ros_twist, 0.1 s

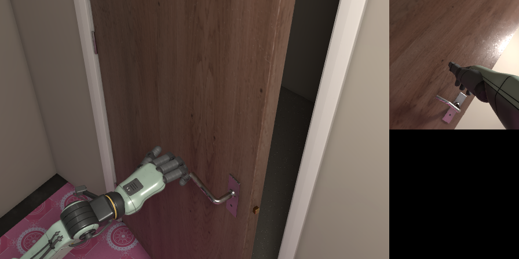R 259 -591 1070, 34 -60 -72, 36 -63 69, 0, tips 79 114 95, 30 97 126, 6 101 134, -17 94 126. Camera -595 -552 2200, 67 -8 -73, -10 -99 1

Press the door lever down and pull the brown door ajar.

finished: true
